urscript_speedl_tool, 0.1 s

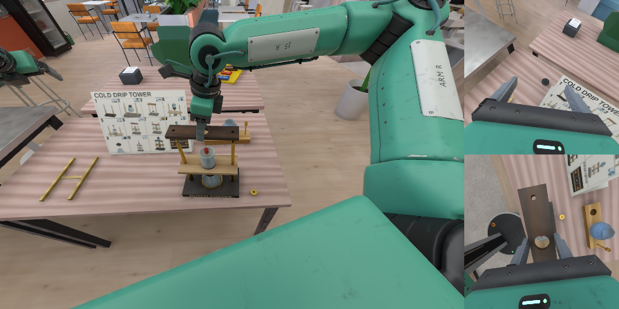R -88 302 347, -20 98 1, 2 0 100, 51. L -649 238 524, -35 68 64, 88 0 48, 101. Base. Camera 1362, 0 77 64, 100 0 0

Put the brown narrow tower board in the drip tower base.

speedl(in_tool([0.002, 0.000, 0.008, 0.00, 0.00, 0.00]), a=5) # right
rq_move(160) # right
speedl(in_tool([0.001, 0.002, 0.005, 0.00, 0.00, 0.00]), a=5) # left
rq_move(22) # left
set_base([0.000, 0.000, 0.00])
